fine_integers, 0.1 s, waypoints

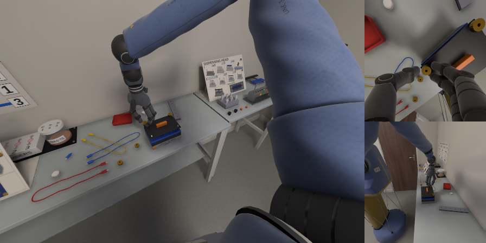R 708 -61 123, 0 0 -100, -66 -76 0, 24, tips 0 -24 177, 15 23 178, -15 23 179. Base. Camera 134 -37 592, 69 -29 -66, -39 -92 0
70755,-6086,12337,-29417,10989,-70,2427,0,-2395,17669,1517,2296,17798,-1517,2268,17856,0,0,0

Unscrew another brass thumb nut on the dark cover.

70772,-6204,12296,-22822,21569,-20,2389,0,-2365,17670,1517,2309,17793,-1517,2280,17851,-16,-2,-1
